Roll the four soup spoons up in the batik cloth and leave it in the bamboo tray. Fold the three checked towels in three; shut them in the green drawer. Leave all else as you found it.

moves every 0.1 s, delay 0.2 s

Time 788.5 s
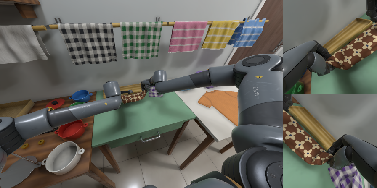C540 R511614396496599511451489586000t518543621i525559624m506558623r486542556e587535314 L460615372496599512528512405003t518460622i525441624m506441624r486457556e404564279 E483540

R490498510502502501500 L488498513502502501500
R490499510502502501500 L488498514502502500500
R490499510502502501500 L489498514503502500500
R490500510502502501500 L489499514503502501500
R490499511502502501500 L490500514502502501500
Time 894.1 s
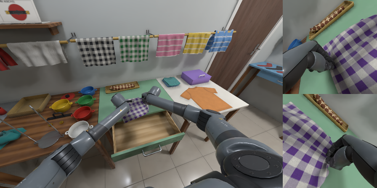C540 R512653404500600502461498592000t518542621i524557624m506554622r486543557e576591310 L459651380500600498538498408000t516459624i524451624m506448625r486457556e432599275 E483540

Lt501517499i502481501m500482500r500501506
Lt501522500i502478500m500479500r500501505
L501501500t500513500m500489500
Lt500504500i501494499m500497500r500500501
Li500499500
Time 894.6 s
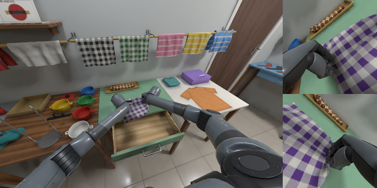C540 R512653404500600502461498592000t518542621i524557624m506554622r486543557e576591310 L459651380500600498538498408026t517474624i525433625m506431624r487460566e432600275 E483540

Li500501500
hold
L499502501
L499503501
L500505501
L500506500
L500507500
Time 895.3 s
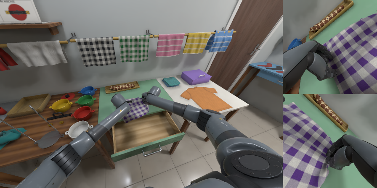C540 R512653404500600502461498592000t518542621i524557624m506554622r486543557e576591310 L459652379500600498538498408034t517478624i526428624m506428624r487460567e432600275 E483540

L500506501501500500500
L500505501
L500505500
L500505500m500499501
Li500500501
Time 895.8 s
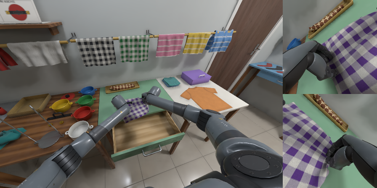C540 R512653404500600502461498592000t518542621i524557624m506554622r486543557e576591310 L459654380500600499538499408034t517478624i526428624m506429624r487460567e433600275 E483540

hold
Lm500498502
hold
Li500499500
L500506500
Lm500497501
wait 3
L500506500i500498500m500497502
Lm500496502
hold
hold
Lm500497502
L500507499t500497500i500501500m500500501
Lt500492498i500504499m500503499r500500498
L501506498t501484496i499508498m500507498r500500497
L501506497t502478494i499512498m500511497r500500497
